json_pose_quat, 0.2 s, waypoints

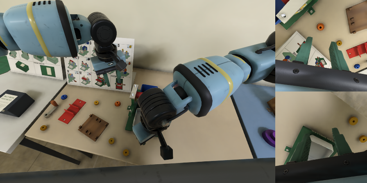R 308 -55 910, -1 0 -100, -48 88 0, 46. L 515 81 1004, 0 0 -100, -40 92 0, 37. Base. Head -3 50. Camera 171 -4 1347, 64 -3 -77, -5 -100 0
{"right": {"position": [0.308, -0.055, 0.910], "rotation": [0.004, 0.246, -0.969, 0.001], "gripper": 0.046}, "left": {"position": [0.515, 0.081, 1.004], "rotation": [0.002, -0.203, 0.979, -0.001], "gripper": 0.037}, "base": [0.000, 0.000, 0.000], "head": [-0.049, 0.880]}

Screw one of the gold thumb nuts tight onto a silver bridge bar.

{"right": {"position": [0.295, -0.006, 0.893], "rotation": [0.002, 0.292, -0.956, -0.003]}, "left": {"position": [0.523, 0.117, 0.971], "rotation": [0.003, -0.289, 0.957, -0.001], "gripper": 0.042}}
